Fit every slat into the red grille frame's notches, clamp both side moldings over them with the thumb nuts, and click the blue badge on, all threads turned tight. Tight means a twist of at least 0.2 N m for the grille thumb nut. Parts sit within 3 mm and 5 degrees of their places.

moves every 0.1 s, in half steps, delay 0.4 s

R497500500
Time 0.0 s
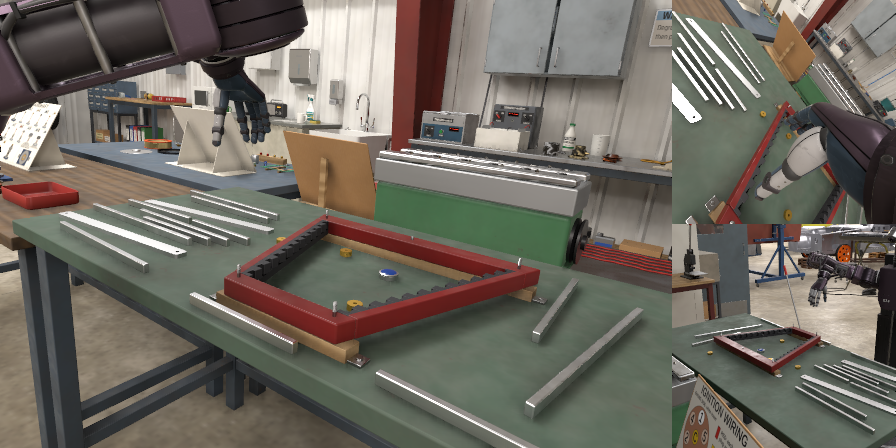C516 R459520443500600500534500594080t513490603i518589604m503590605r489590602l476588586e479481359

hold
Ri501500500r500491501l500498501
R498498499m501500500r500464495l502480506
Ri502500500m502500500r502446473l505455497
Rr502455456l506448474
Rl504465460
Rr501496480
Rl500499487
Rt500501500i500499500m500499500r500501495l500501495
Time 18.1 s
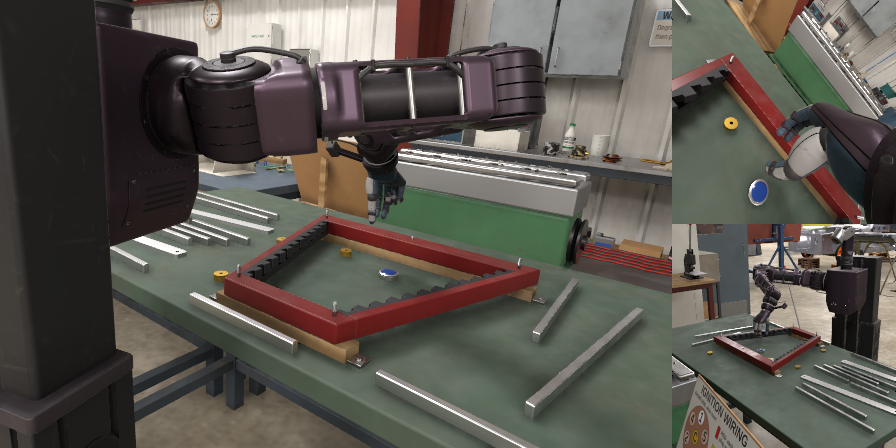C516 R525555472500600500540500592037t513515604i520564605m506564605r491534555l482533550e547495393

hold
R506500487t499494500i499506500m499506500
R511500474500498500500
R521504456500496500500
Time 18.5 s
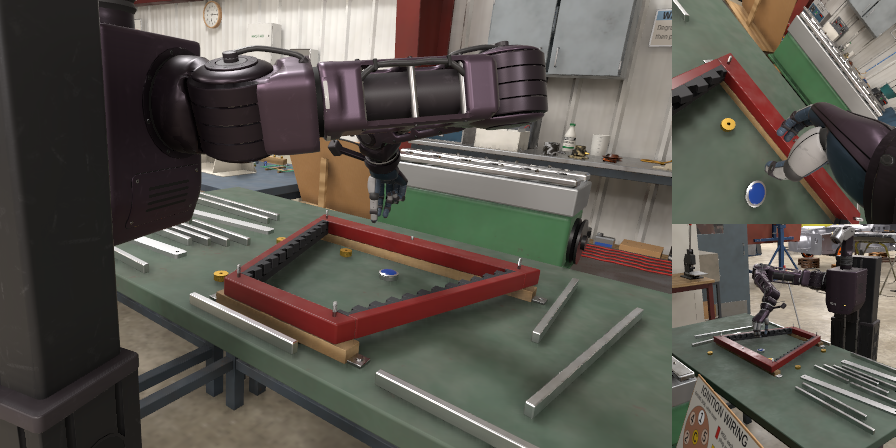C516 R525555472500600500540500592037t513515604i520564605m506564605r491534555l482533550e549495393

R528512446500496500500i500502500m500502500
R524528456500496500500t500499500
R513546470
R504556488
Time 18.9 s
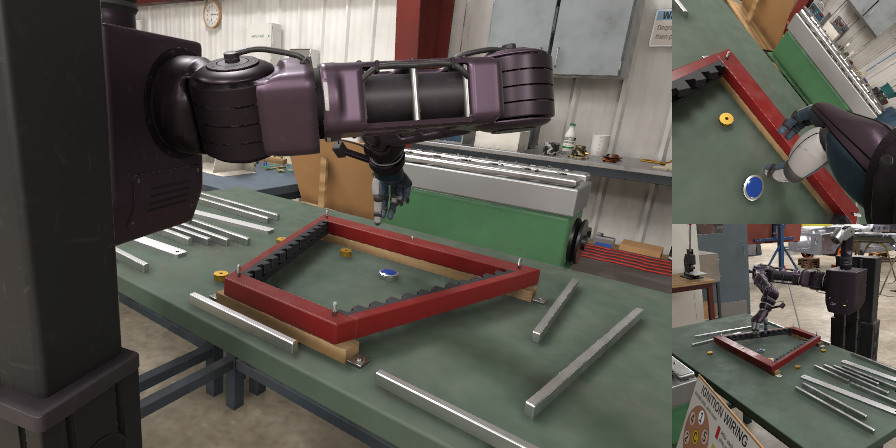C516 R527555469500600500539500592046t512510604i520569605m505569605r491534555l482533550e550495390

R500556497
R500548500
R498536499
R498520499
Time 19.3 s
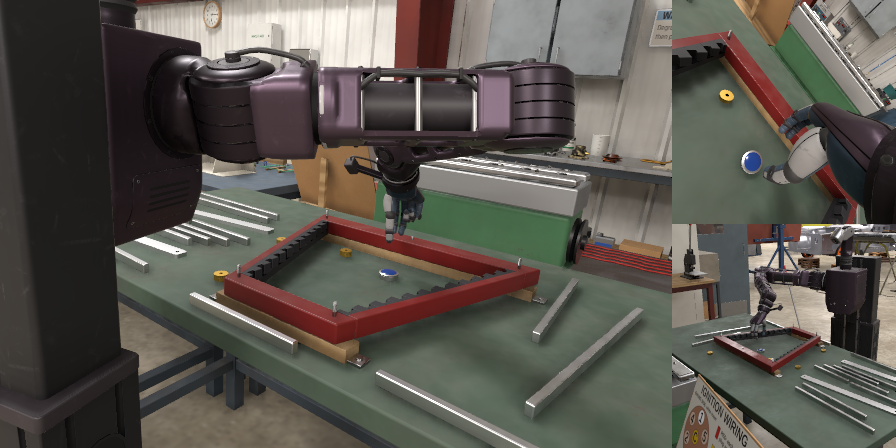C516 R532562461500600500537500593049t512509604i520570605m505570605r491534555l482533550e551500380

hold
hold
R497498500
hold
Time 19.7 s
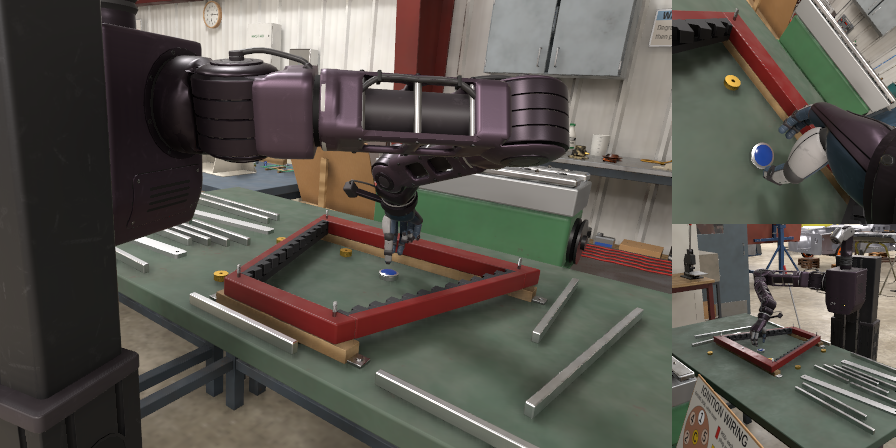C516 R532571460500600500537500593049t512509604i520570605m505570605r491534555l482533550e551503381

R497504500
R496514499
R496522499e499504509
R494528501e499506516
R494530501e499504512
R496528499e500508510
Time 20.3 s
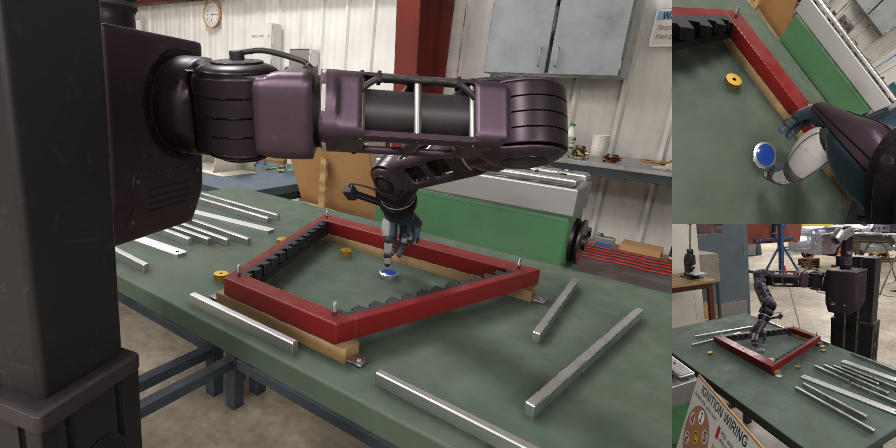C516 R532572461500600500537500593049t512509604i520570605m505570605r491534555l482533550e551504382

R498518499e498506506
Re499504502
hold
hold
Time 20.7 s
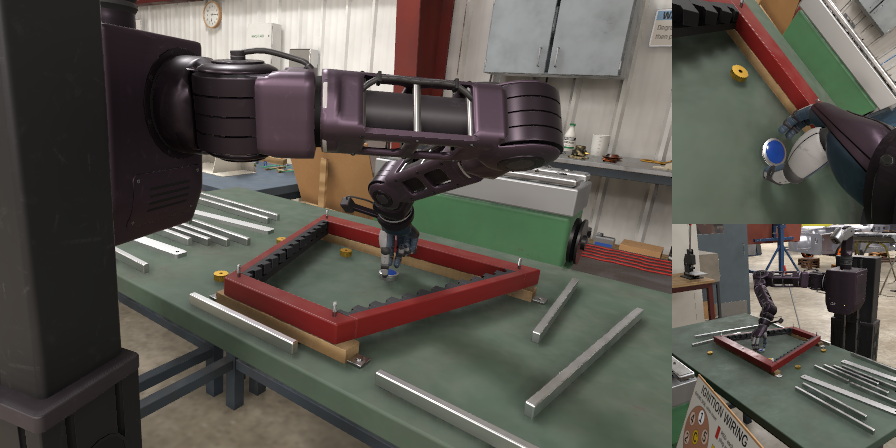C516 R531578461500600500537500593049t512509604i520570605m505570605r491534555l482533550e551505384

hold
Rt500505500i500495500m500495500
hold
Rt500505500i500495500m500495500
Rt500504500i500495500m500495500
Rt500504500i500495500m500495500
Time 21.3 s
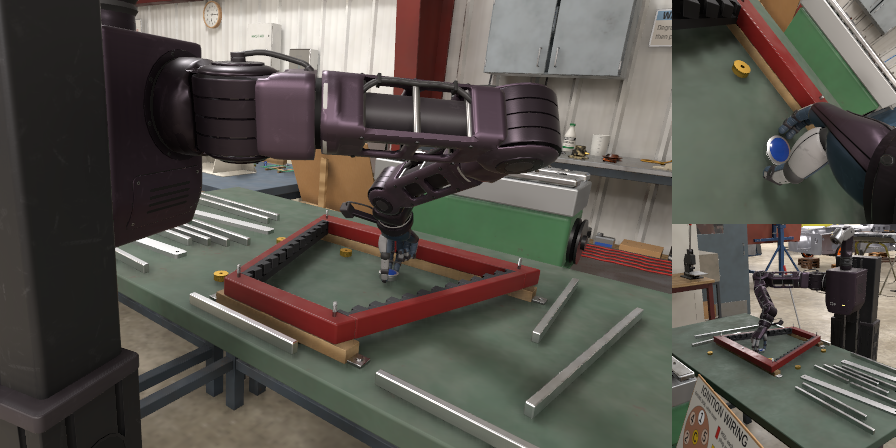C516 R531580461500600500537500593049t512509604i520570605m505570605r491534555l482533550e551506385

Rt500504500i500495500m500495500
Rt500499500i500498500m500495500
Rt500502500m500499500
Rt501509498i500497499m500497498r500500499l500500499
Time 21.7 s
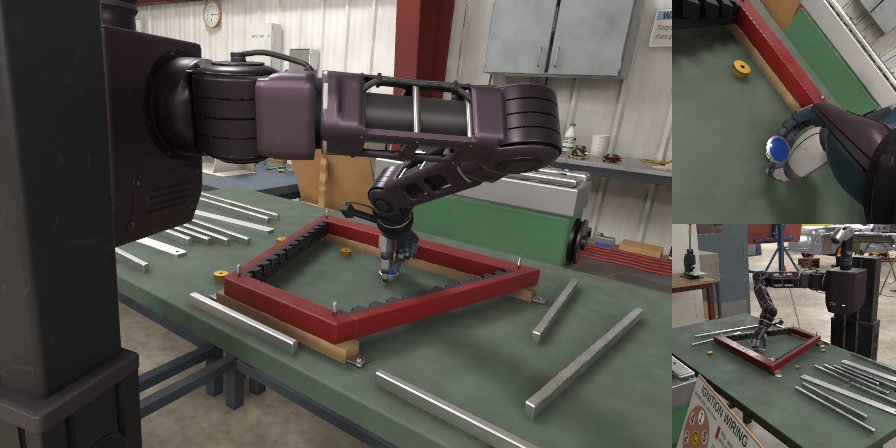C516 R531580461500600500537500593038t512514604i520564605m505565605r491534555l482533550e551506385

Rt501516497i499494499m500495498r500500497l501500498
Rt501517497i499493499m500494498
Ri499492498m500492498l501500498
R497494500i499491498r500500498l501500498
R497478500r500500498
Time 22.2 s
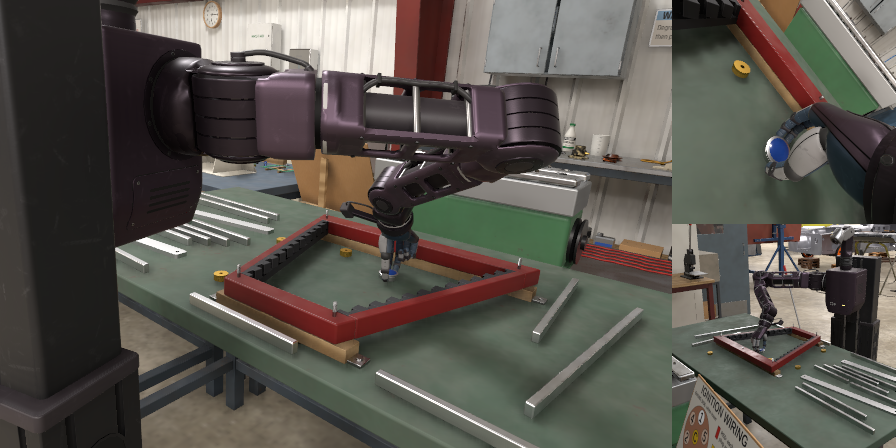C516 R531580461500600500537500593034t512514605i520561605m505561606r491534555l482533550e551506385

R500458500r500500498l500500498
R500430500
R501410506500502500500r500500498l500500498
R515406527498510499500
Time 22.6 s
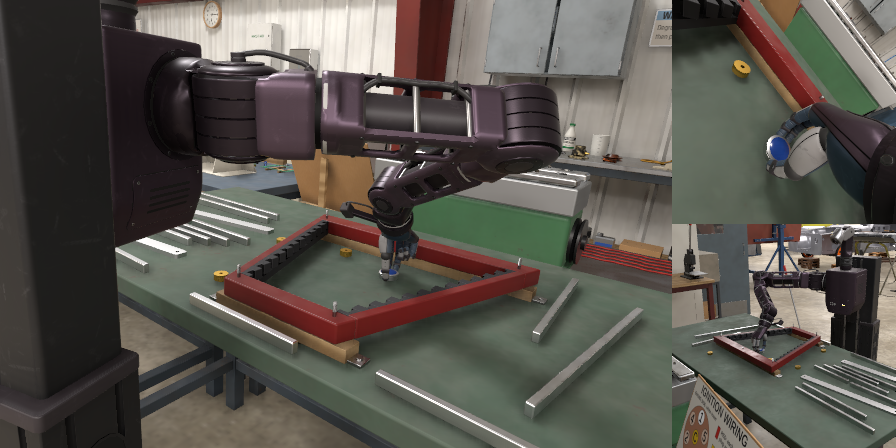C516 R531580461500600500537500593032t512516604i520561605m505561605r491534552l482533547e551506385

R532416552498520499500
R548446578500528500500m500493498r500501498l500501499e491464562
R560474593500532500500
R565492599501536498500
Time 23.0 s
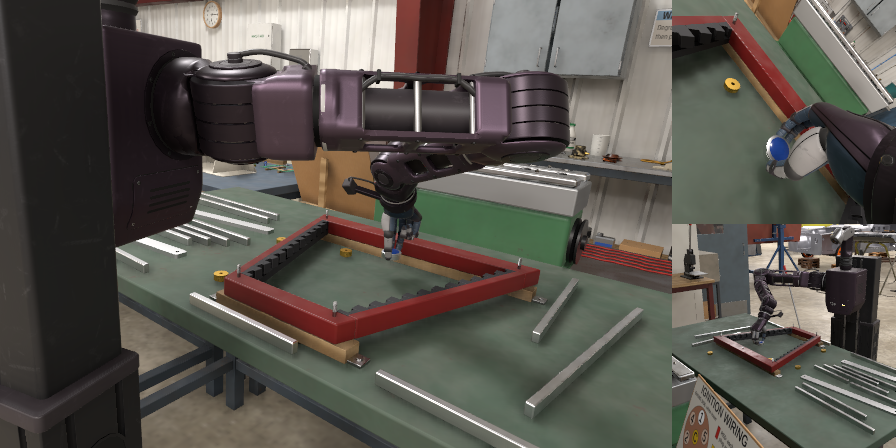C516 R531567461500600500537500593031t512516604i520560605m505560605r492534550l482533545e551502381

R564500601501536498500
R562508597501536498500r500501499l500501499
R558516592501534498500e459508601
R546530571501526498500e463520581
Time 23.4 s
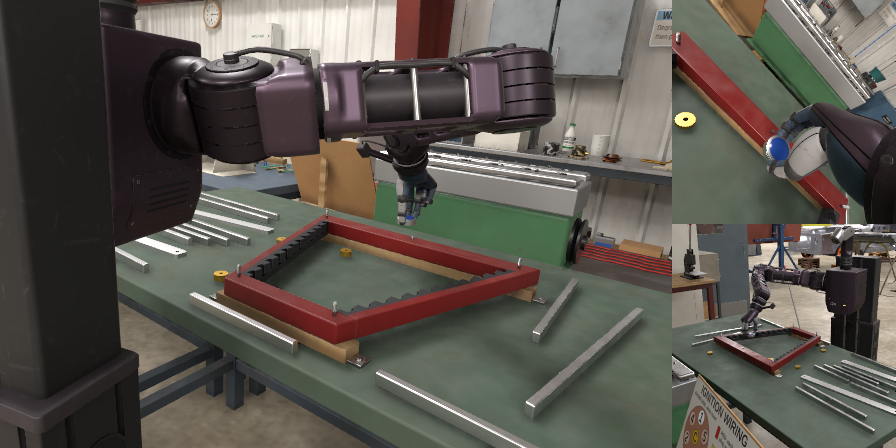C516 R541555475499600500553501585032t512516604i520560605m505560605r492534548l482534544e549495392

R530542548502518497500e472532558
R519558525502512497500e480538540
R509564511
R503568502
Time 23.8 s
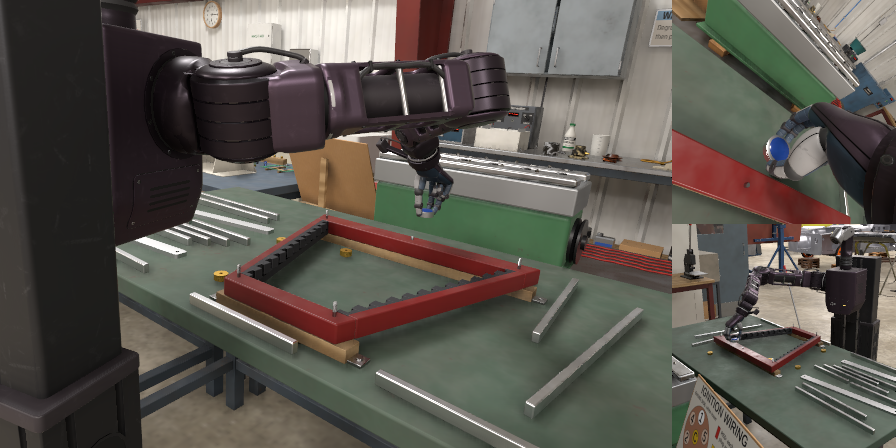C516 R554556495499600499572501569032t512516604i520560605m505560605r492535547l482535543e543496413

R500568500
R498558499
R497544498
R497524498
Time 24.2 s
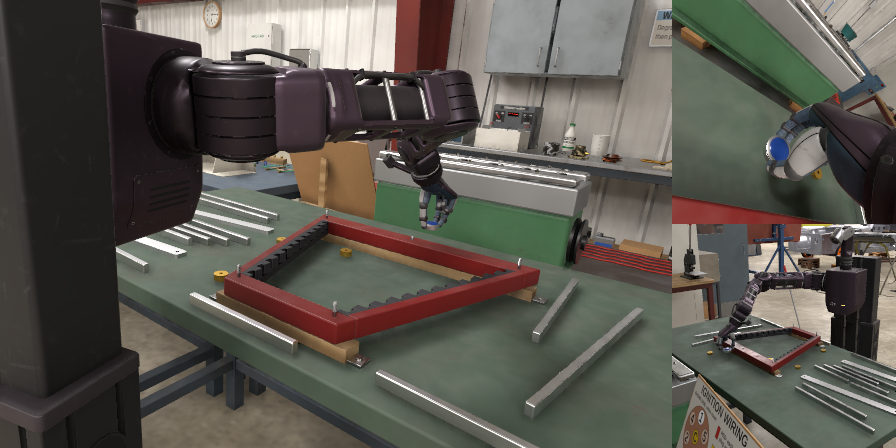C516 R558567502499600500578500562032t512516604i520560605m505560605r492535547l482535543e538502422

hold
hold
Rt501511498i500495499m500495499r500501500
Rt500504500i500498500m500499500r500501500
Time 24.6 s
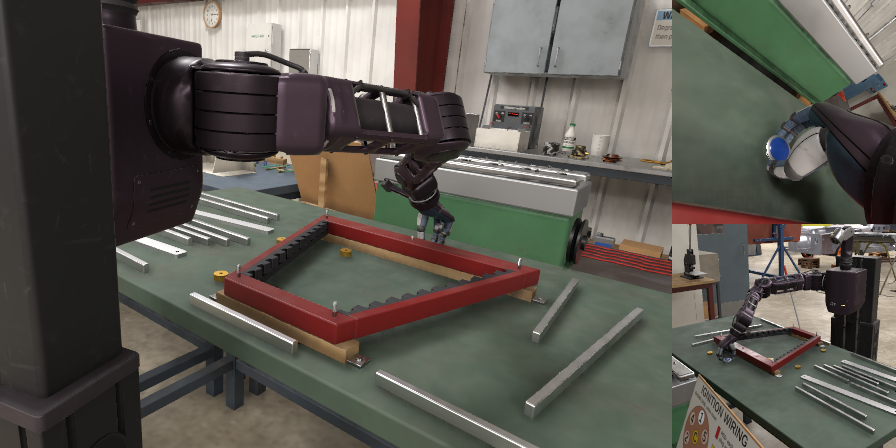C516 R559579502500600500578500562032t512516604i520560605m505560605r492535547l482535543e536509424

Rt500498500i500501500m500501500r500499500
Rt500496500i500504500m500504500r500499500
Rt500495500i500505500m500505500
Rt500492500i500509500m500509500r500499503l501498502
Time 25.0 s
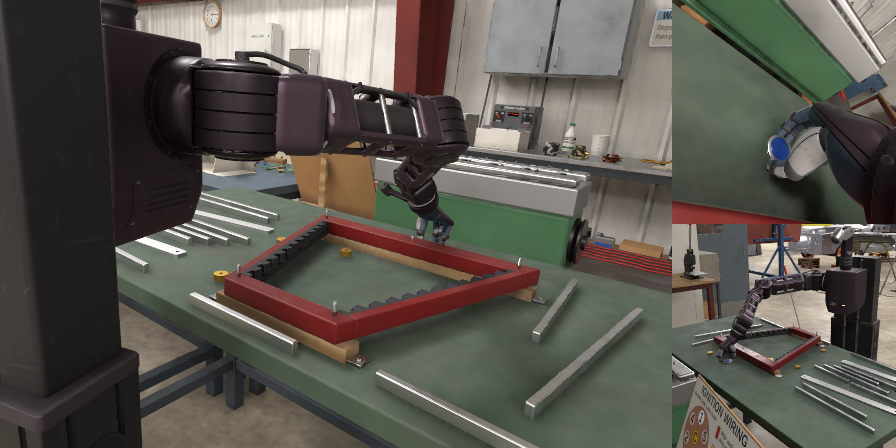C516 R559580502500600500578500562031t512517604i520560605m505560605r492536547l482535543e536510424

Ri500507500l501498503
Rt500496500r500499506l500499504
Rt501500500l500499503
Rt500501500
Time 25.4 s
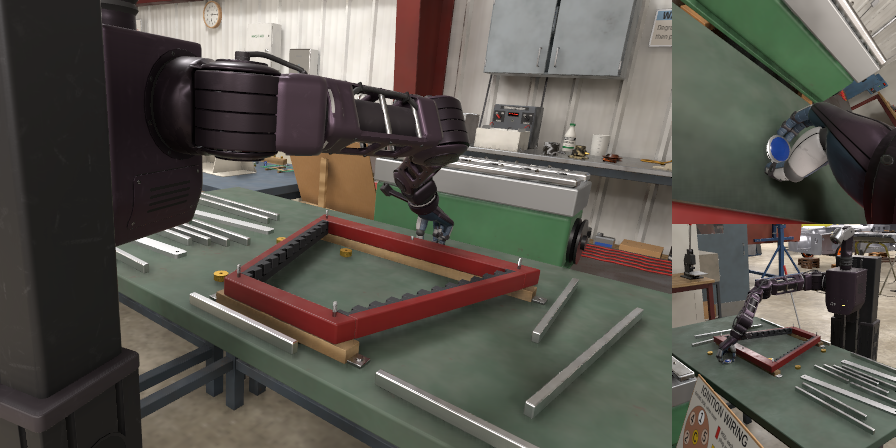C516 R559580502500600500578500562039t512512605i520564605m505564605r492535547l482535543e536510424

Rr500500502l500500501
R497496500r500500502l500500501
R497492500l500500501
R498478499l500500501
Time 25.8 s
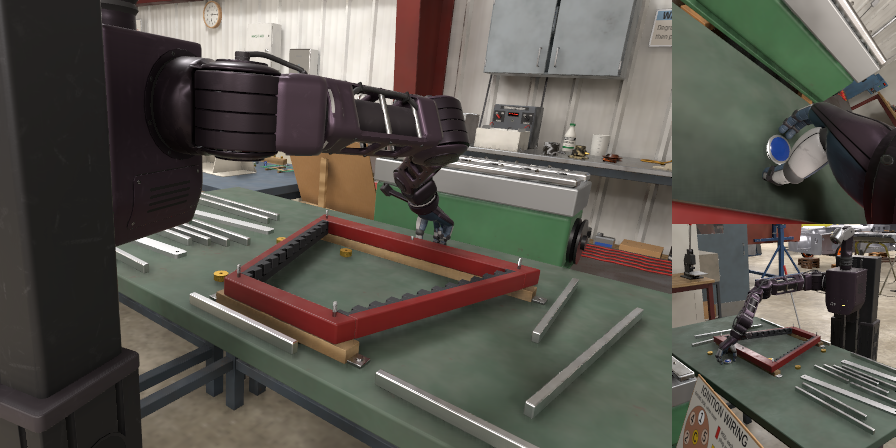C516 R559580502500600500578500562050t513508605i520570605m505570605r492534553l482533547e536510424

R498460499l500500502
R497432498
R490410498e508446489
R468402490500492500500
R442412482498482499500
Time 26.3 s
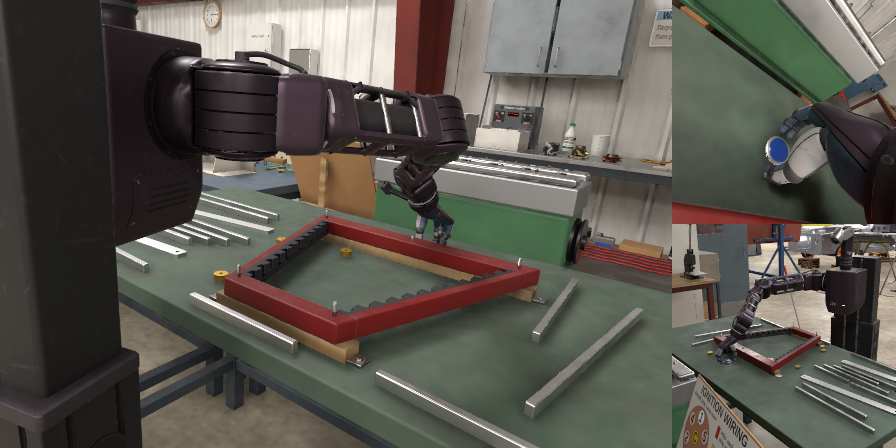C516 R559579502500600500578500562050t512508605i520570605m505570605r492534555l482533548e536509424

R415442472498472499500
R395472468499468502500
R385492466499464502500e511482474
R385498466499464502500
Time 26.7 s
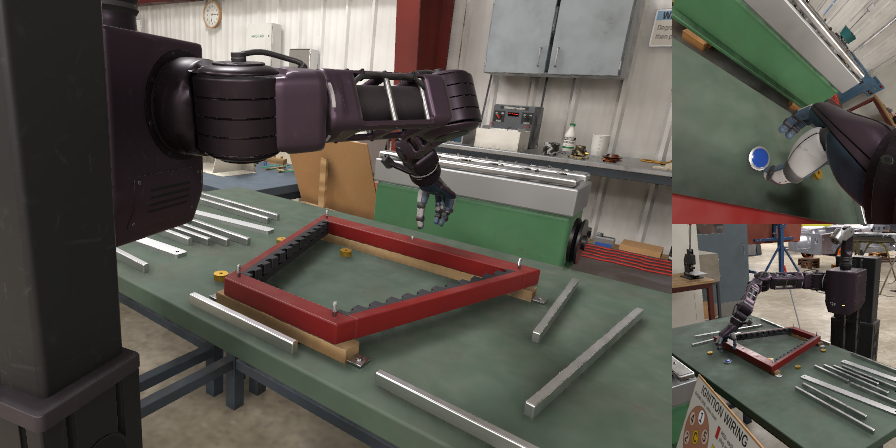C516 R556563502500600501577499564050t512508605i520570605m505570605r492534555l482533550e539499421

R383504465499464502500
R392510466499466502500
R409524473499472502500
R432536479499478502500
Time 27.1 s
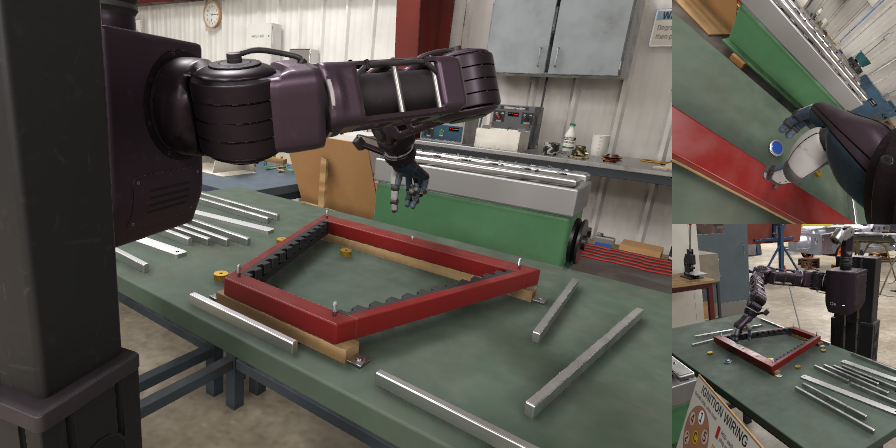C516 R537555496501600501562499578050t512508605i520570605m505570605r492534555l482533550e542493414

R459550489499488502500e495518514
R480558493500494500500
R491556499
R496546499
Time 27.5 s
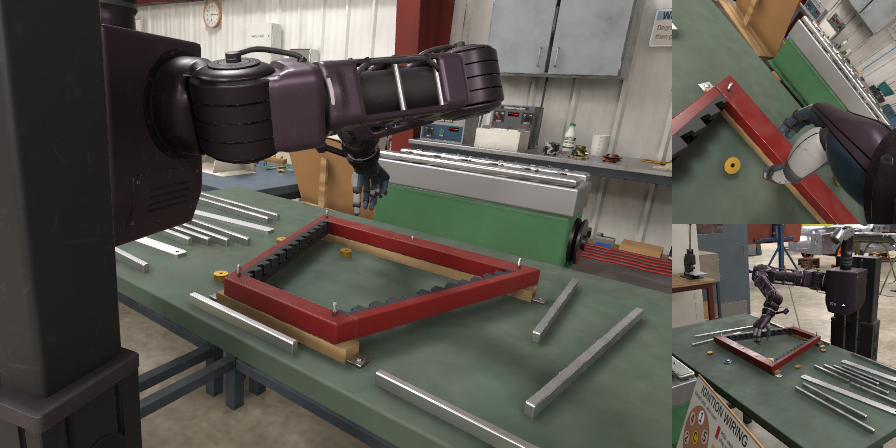C516 R516557489501600500542499591050t512508605i520570605m505570605r492534555l482533550e542493413

R498526499
R498508499
hold
hold
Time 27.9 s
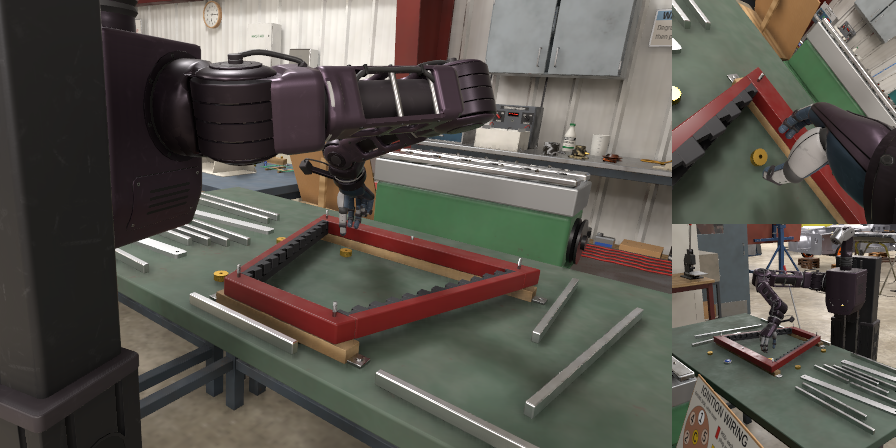C516 R511568488500600500537500593050t512508605i520570605m505570605r492534555l482533550e541498416

R498506499t500504500i500495500m500495500
R498512499
R498516499t500504500i500495500m500495500
R497516500t500501500i500500501m500499500
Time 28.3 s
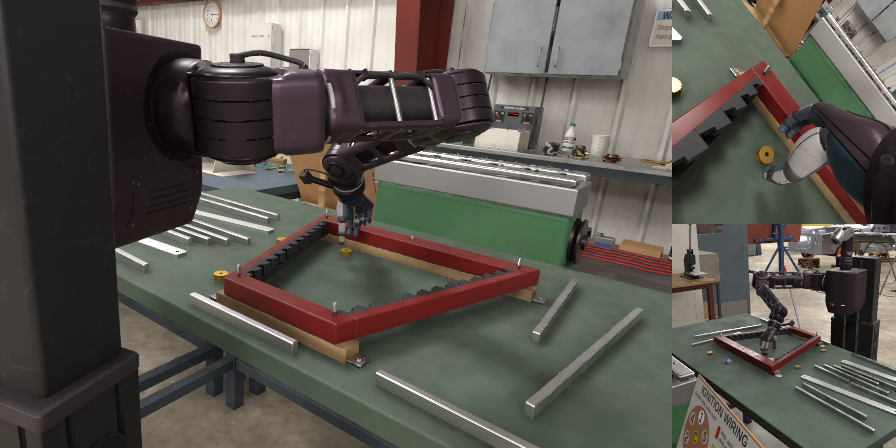C516 R511571488500600500537500593050t512508605i520570605m505570605r492534555l482533550e541501416

R497516500t500505500i500498500m500498500
R497516500t500503500
R498522499t500505499i500496499m500497499
R498526499t500501500i500499500m500499500
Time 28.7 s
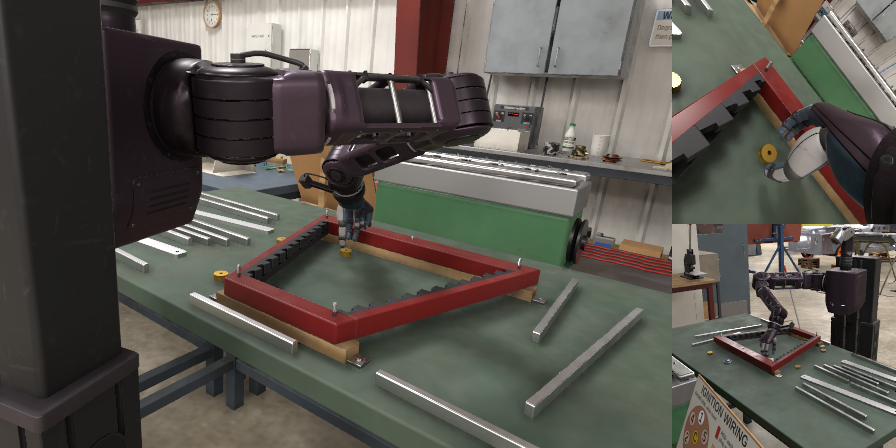C516 R511574488500600500537500593041t512512605i520565605m505566605r492534555l482533550e541502417

R500520500t500499500m500501500
Ri500501500m500502501
Rt500499500m500503501
hold
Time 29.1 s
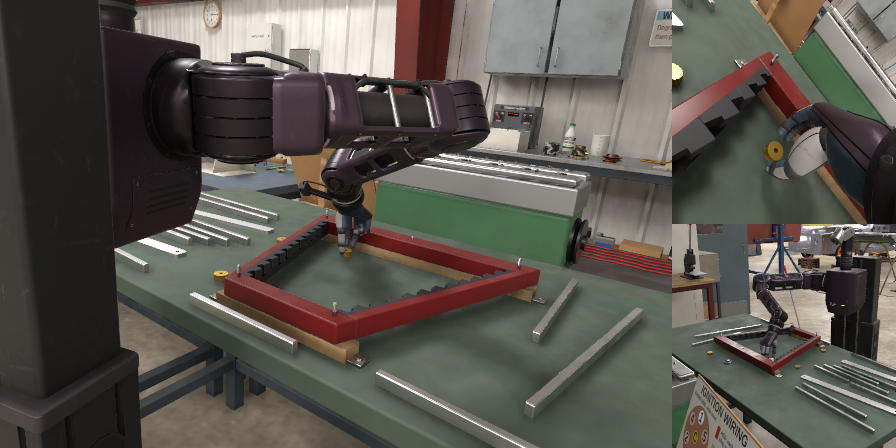C516 R511578488500600500537499593034t513516604i520563605m505563605r492534555l482533550e541505417

hold
Rt500505500i500496500m500494500
hold
Rt500505500i500496500m500494499
Rt500505500i500496500m500494499
Rt500504500i500496501m500494500
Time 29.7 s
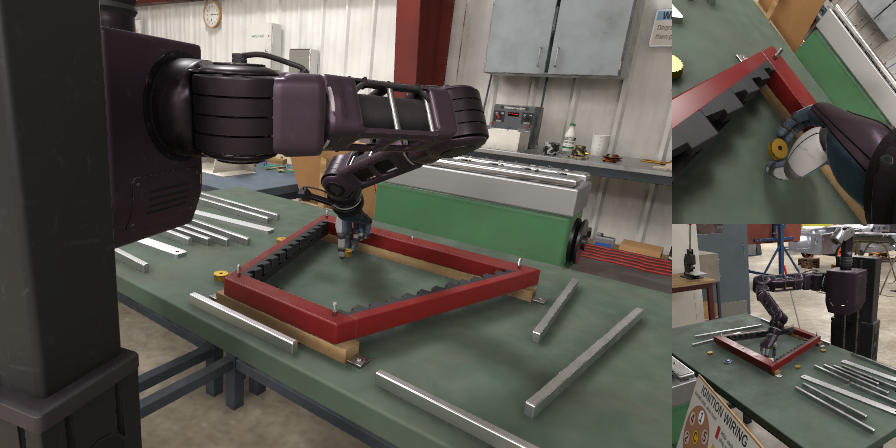C516 R511580488500600500537499593036t512515605i520564605m506563606r492534555l482533550e541506418

Rt500505500i500496500
Rt500500499i500495500m499500500
Ri500494500
Rt500502500i500499500m500498499
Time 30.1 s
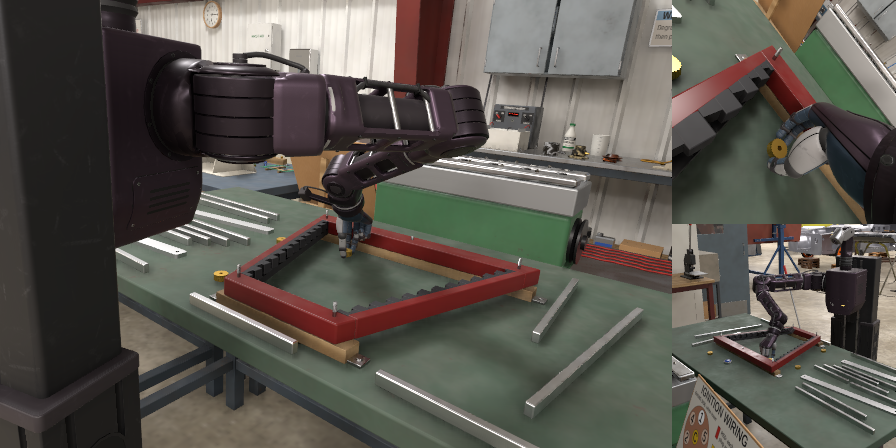C516 R511580488500600500537500593024t513520605i520558605m506556605r492534555l482533550e541506418

Rt501508499i500499499m500496499
Rt501512498i499498499m500494499r500500498l501500498
Rt501510498m500496499
Ri499496499m500495498r500500497
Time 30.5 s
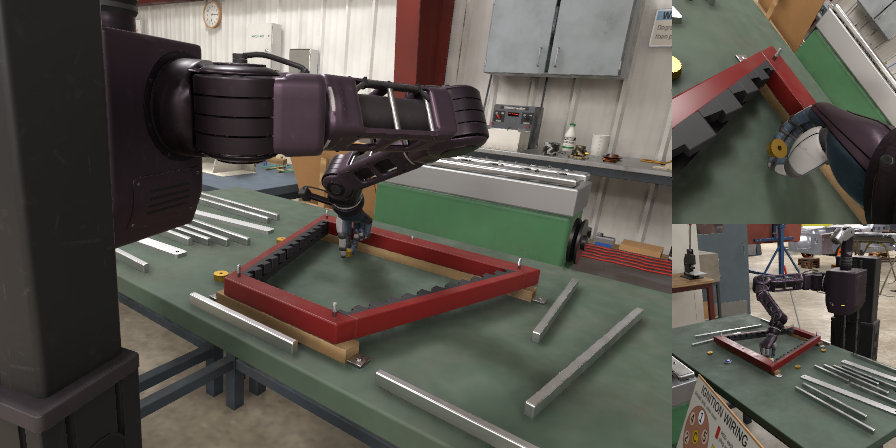C516 R511580488500600500537500593022t512520604i520554606m505555605r492534555l482533550e541506418

R497496500l501500498
R497488500r500500498
R498472499r500500498l500500498
R498448499e503462492
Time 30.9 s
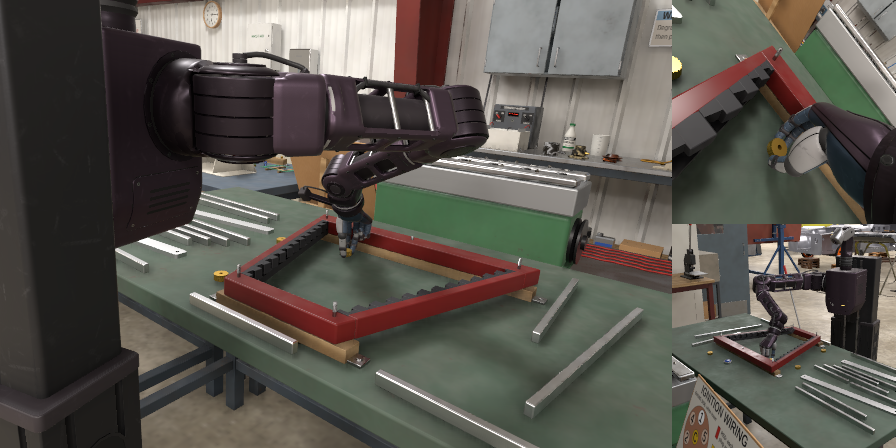C516 R511580488500600500537500593019t513523604i520555606m505553606r492534553l482533548e541506418

R497420500t500509498r500500498l500500498
R485406511r500500498
R469408530l500501498
R451430553r500501498
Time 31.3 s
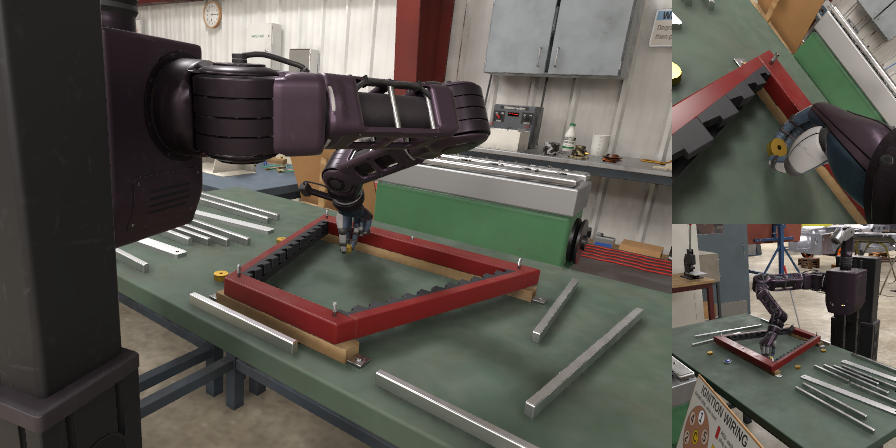C516 R511576488500600500537500593019t513522605i520555605m505553605r492534551l483533546e541505417

R436458575e444472573
R426482585
R424494588
R424504584t500510497i500495498m500495498r499501499l500501499
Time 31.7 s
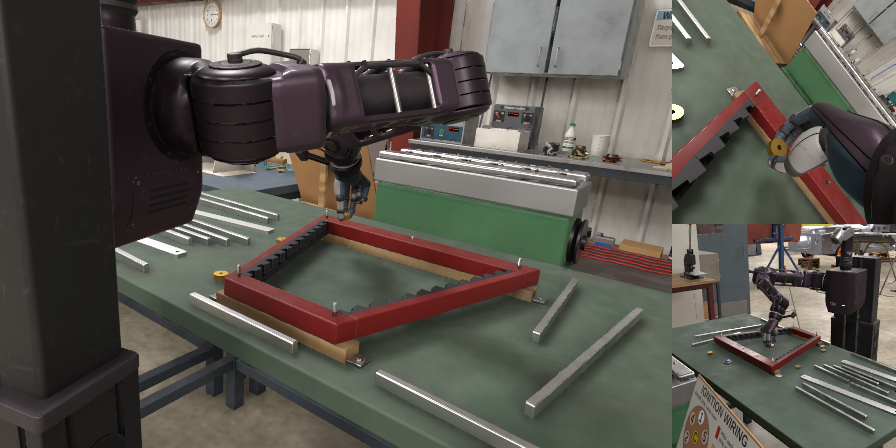C516 R507558492500600500537500593019t513522605i520555605m505553605r492533549l482533544e540495418

R428512582t500512497m500494498
R439524567e424522559
R454538548i499495499r500501499e441528542
R472548529
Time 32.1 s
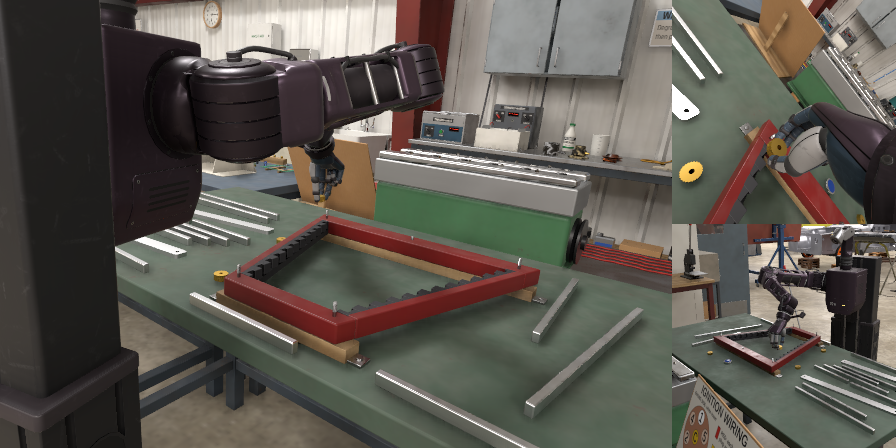C516 R493555509500600500537500593019t513522605i520555605m505553605r492534548l482534544e527492434

R486560517
R495564507
R497566500
R497560498t500508498i499496499m500495498
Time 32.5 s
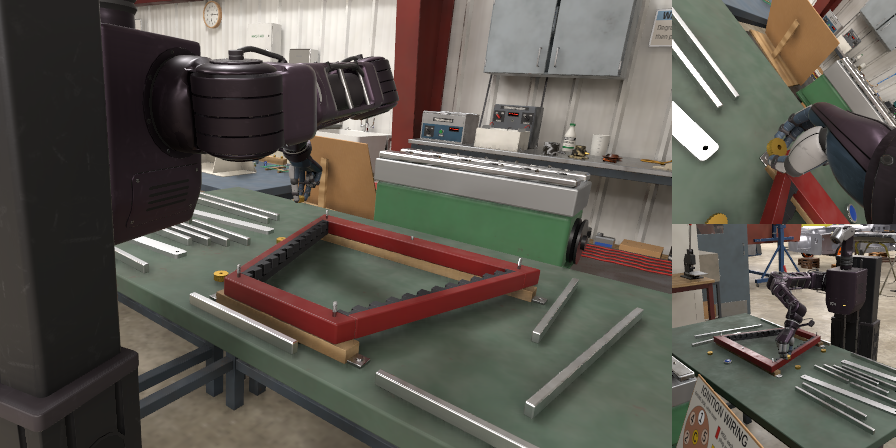C516 R482561522500600499537501593018t513523604i520555605m505553605r491536547l482535543e512496446

R498548499
R498532499
R498516499
hold
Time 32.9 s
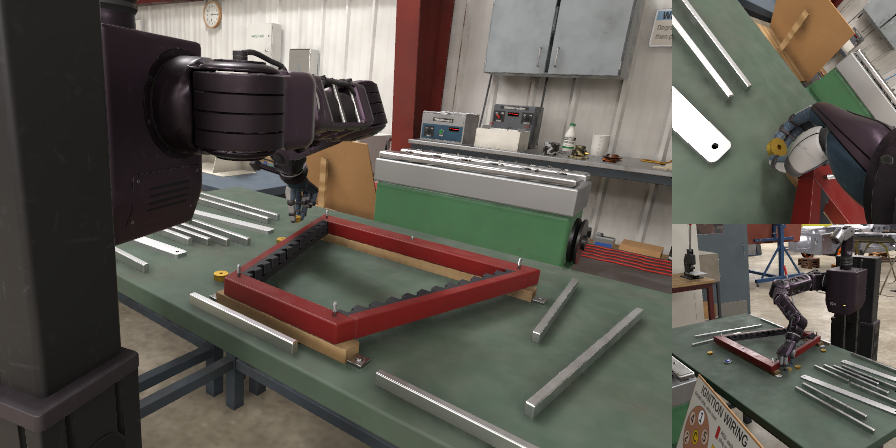C516 R481574523500600500537500593018t513523604i520555605m505553605r492536547l482535543e508506448

hold
hold
hold
Rt500504499i500498499m500498499
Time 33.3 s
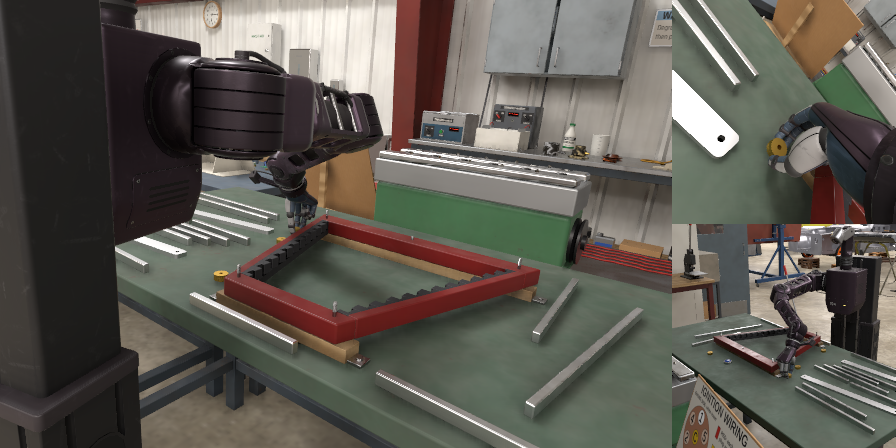C516 R481580524500600500537500593018t513523604i520555605m506553605r492536547l482535543e507511448

Rt500499500i500499500m500499500
Rt500498500i500502500m500502500
Rt500496500i500505500m500504500
Rt500492500i500510500m500512500r500500501l500500501
Rt500493500i500508500r500498505l501498502
Rt500496500m500507500r500499504l500498504
Ri500501500r500498504l500499503
Rr500500504l500500502
Rl500501503
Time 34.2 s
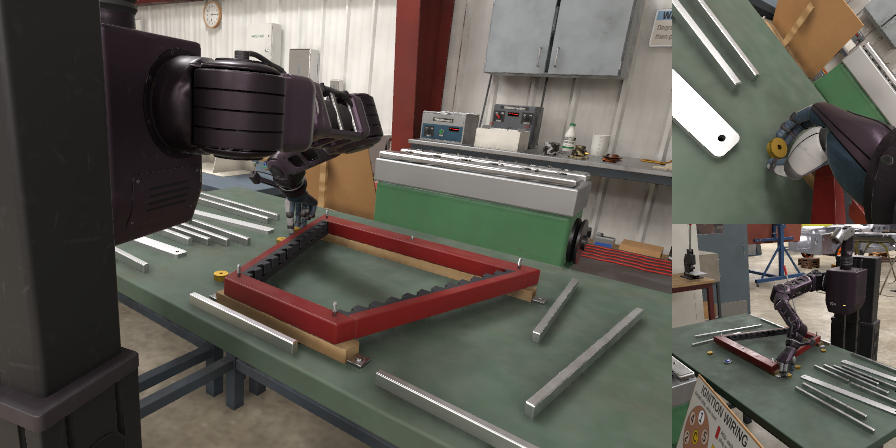C516 R481580524500600500537500593032t513517605i520562605m506560605r492536547l482535543e507511448

R498498499r500501503
R498496499r500500502l500500501e496488502
R498488499l500500501e499486502
R497476498
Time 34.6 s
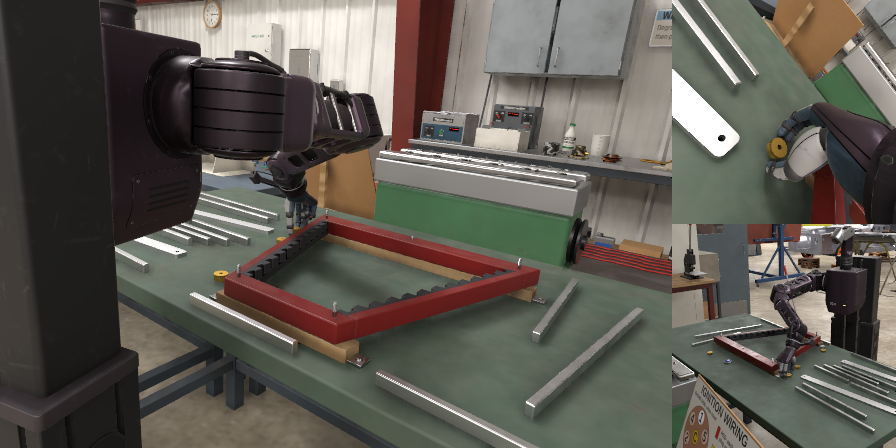C516 R481580524500600500537500593038t513514604i520564605m506564605r492534553l482533547e507511448

R498458499
R498432499l501499501
R497420498
R498414499
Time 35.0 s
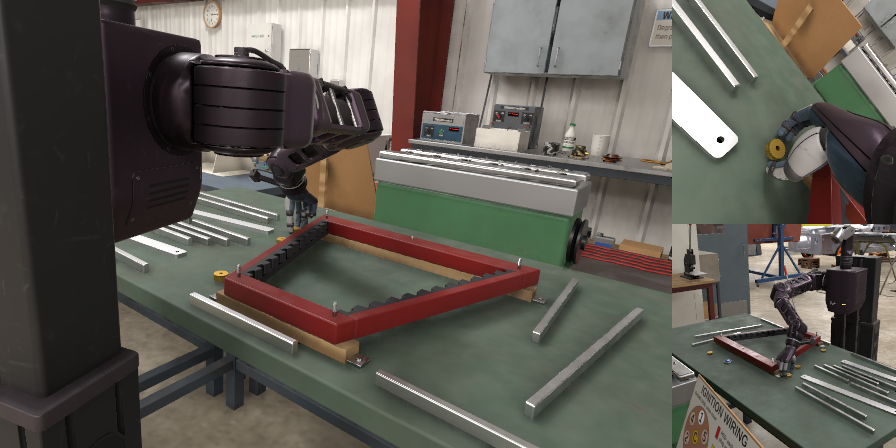C516 R481579523500600500537500593038t513514604i520564605m506564605r492534555l482533549e507509449

R497424500e505454493
R497444500e502464494
R498466499e500478497
hold
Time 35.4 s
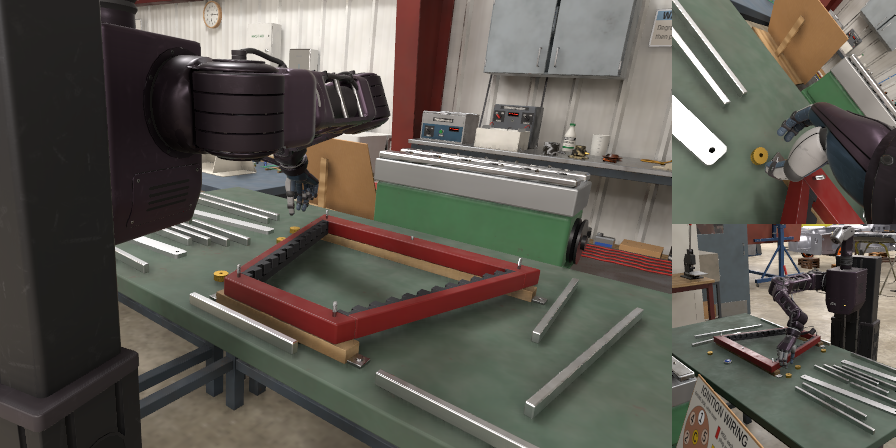C516 R481565523500600501537499593038t513514604i520564605m506564605r492534555l482533550e509503448

hold
hold
hold
B496500494
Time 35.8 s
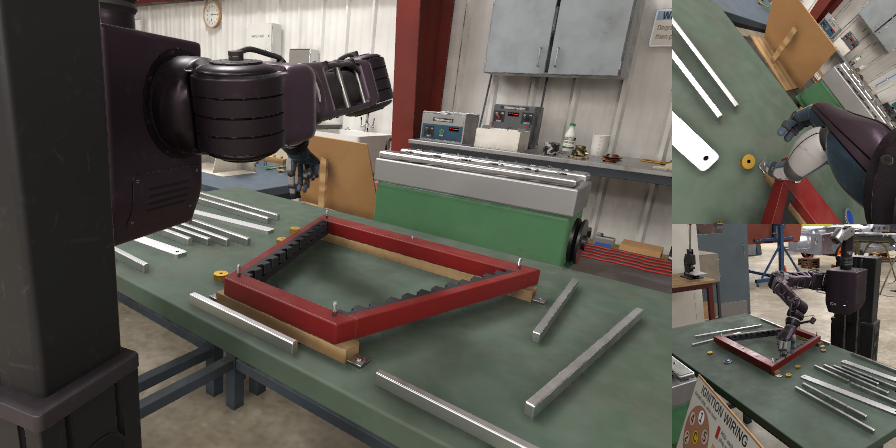C516 R481555524500600500537500593038t513514604i520564605m506564605r492534555l482533550e510495447

B490499484
B482498472
B475497461
B468497450
B463497441
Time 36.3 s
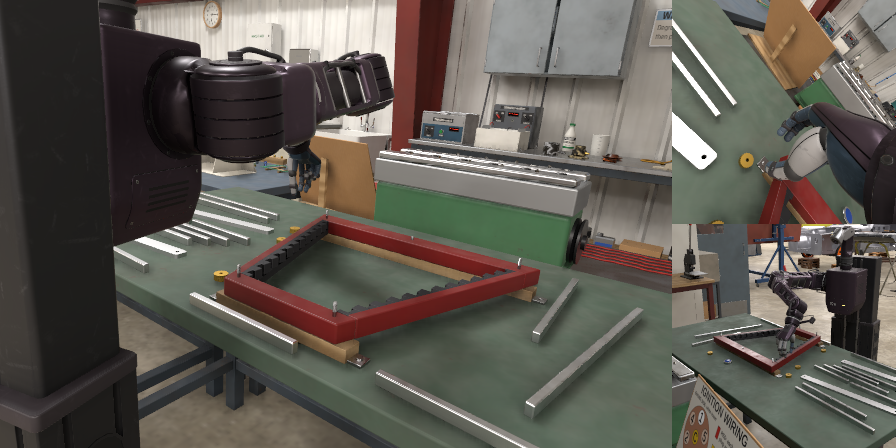C516 R482555522500600500538500593038t513514604i520564605m506564605r492534555l482533550e510495446

B458498433
B454498427
B451497422
B450497420
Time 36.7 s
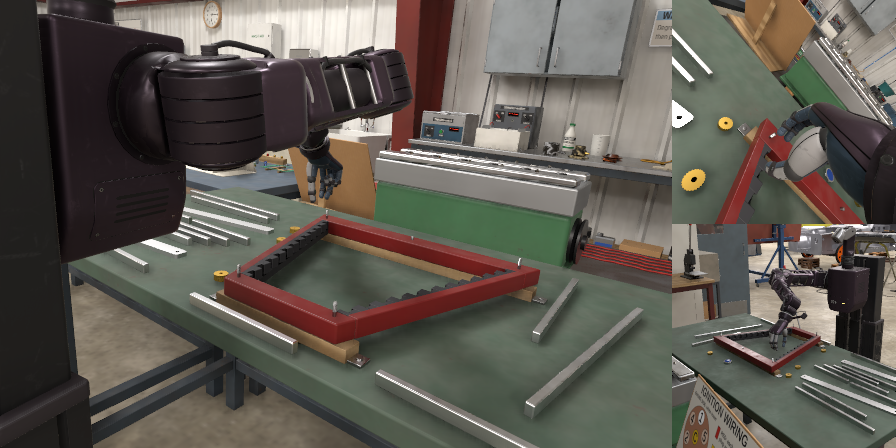C516 R496555504500600500549500587038t513514604i520564605m506564605r492534555l482533550e514495427

B449497418
B450497420
B451497422
B453498425
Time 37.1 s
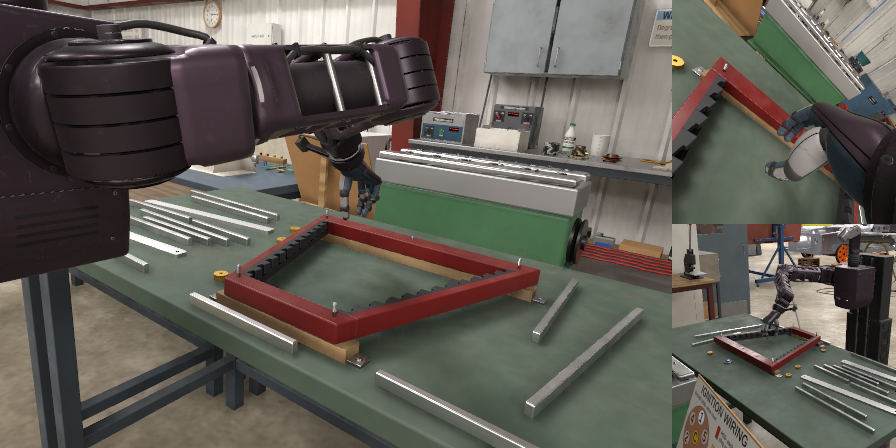C516 R515555468500600500566500575038t513514604i520564605m506564605r492534555l482533550e516495391

B457498432
B462497440
R498500503 B469497450
B475498460
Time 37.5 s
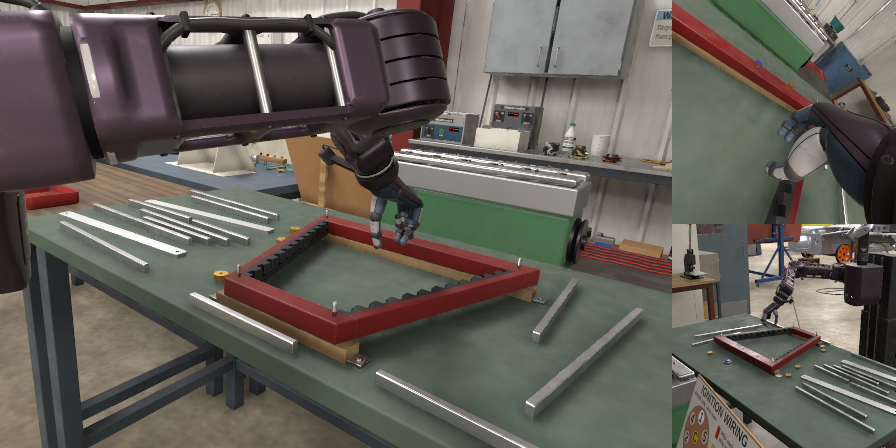C516 R526555426500600500582500557038t513514604i520564605m506564605r492534555l482533550e509495351

B481499470
B489499482
hold
hold
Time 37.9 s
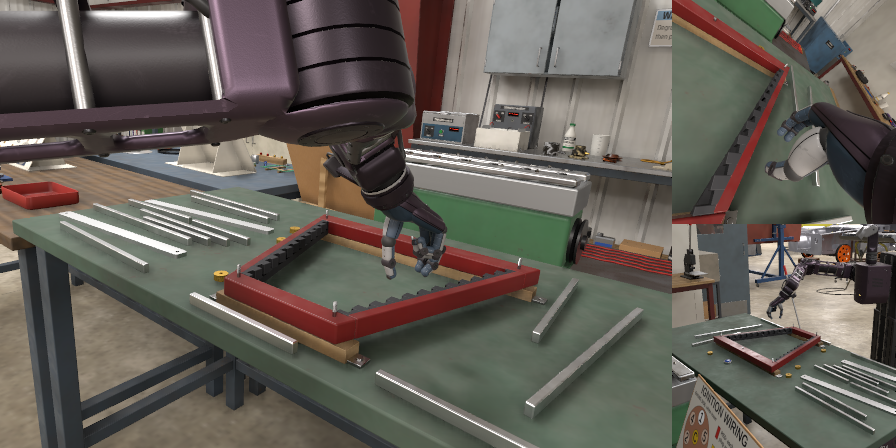C516 R528555395500600500590500543038t513514604i520564605m506564605r492534555l482533550e498495322

hold
hold
hold
hold
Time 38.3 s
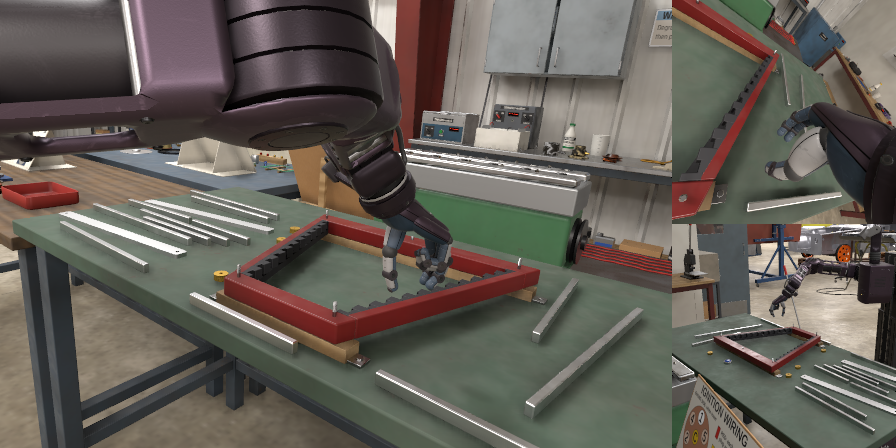C516 R527555387500600500592500539038t513514604i520564605m506564605r492534555l482533550e493495313

hold
R487500498500496500500
R471498492500490500500
R450498485500482500500
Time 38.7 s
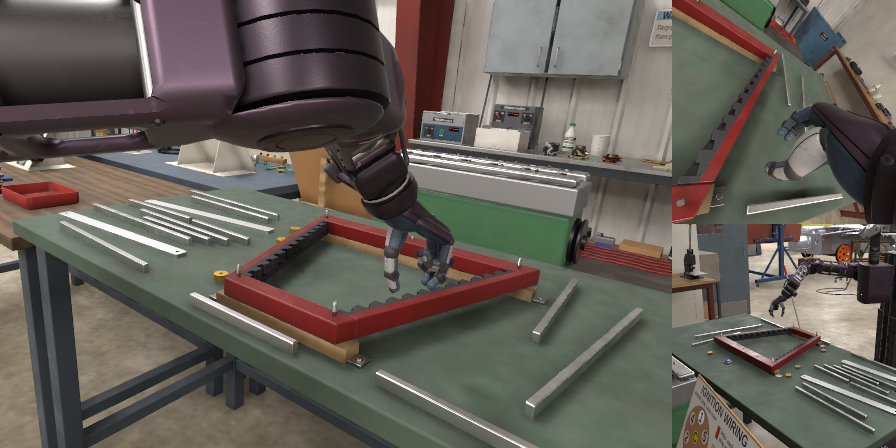C516 R528555387500600500592500539038t513514604i520564605m506564605r492534555l482533550e493495313

R434498479500474500500
R421498474500470500500
R413500471499466502500e505482455
R409500470499464502500e503482458
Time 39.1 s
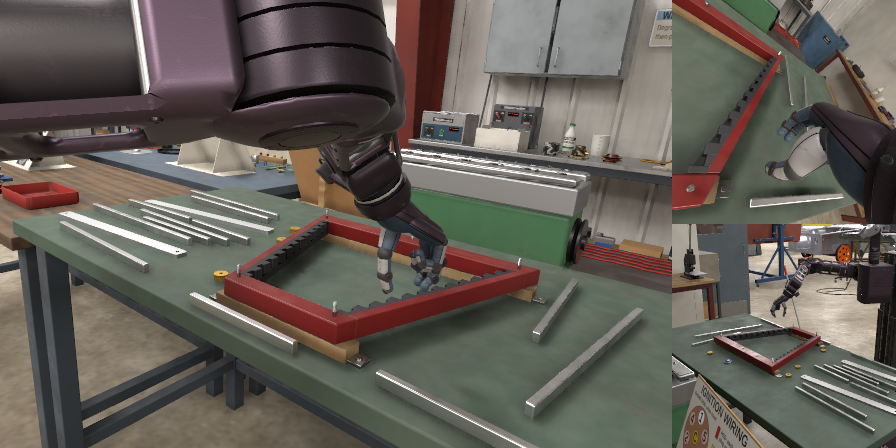C516 R524555386500600500590500543038t513514604i520564605m506564605r492534555l482533550e494495311

R410500471499466502500e502488462
R413500471499468502500e501492467
R422498475499470502500
R441500483499478502500
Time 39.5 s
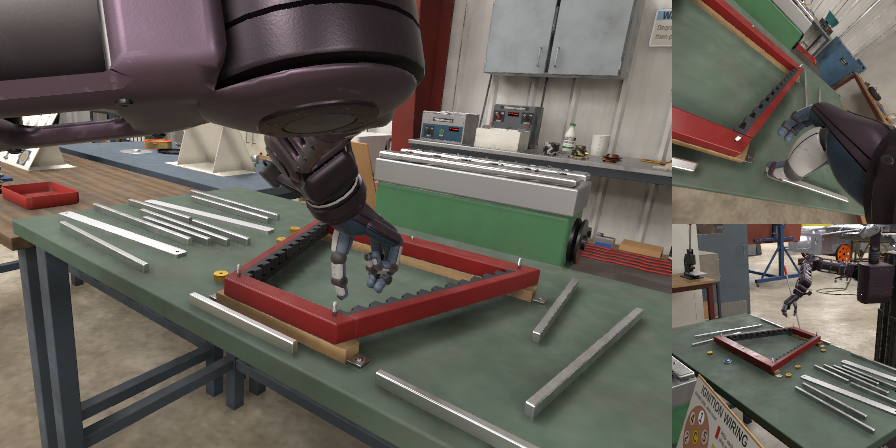C516 R509555381500600500579500562038t513514604i520564605m506564605r492534555l482533550e495492302

R461500490500484500500
R479500495
hold
hold
